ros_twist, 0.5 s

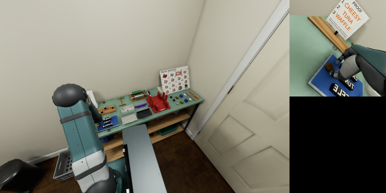R 179 -497 35, 0 0 -100, 20 -98 0, 15, tips 16 25 125, 15 67 125, 7 43 74. Base. Head -105 41. Camera -82 92 797, -20 -73 -66, -97 26 0

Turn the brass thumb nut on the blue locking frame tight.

twist: {linear: {x: 0.066, y: 0.042, z: -0.001}, angular: {x: 0.00, y: 0.00, z: 0.15}}
gripper: {position: 0.015}
thumb: {thumb_x: 0.004, thumb_y: 0.001, thumb_z: -0.001}
index: {index_x: 0.000, index_y: 0.002, index_z: 0.002}
middle: {middle_x: 0.000, middle_y: 0.000, middle_z: 0.000}
cmd_vel: {linear: {x: 0.000, y: 0.000}, angular: {z: 0.000}}
head: {pan: 0.00, tilt: 0.00}
